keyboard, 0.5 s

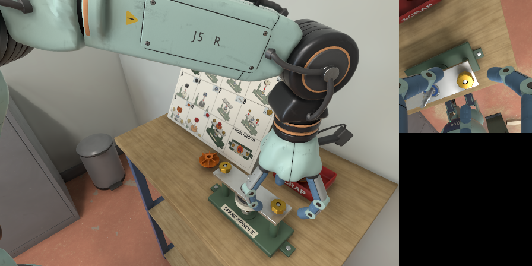R 114 353 267, -1 100 0, -26 0 -96, 68, tips 0 -42 146, 36 21 146, -36 21 146. Base. Camera 486, -5 59 80, 100 9 0

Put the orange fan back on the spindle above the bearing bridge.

> a32 r19 w60 q45
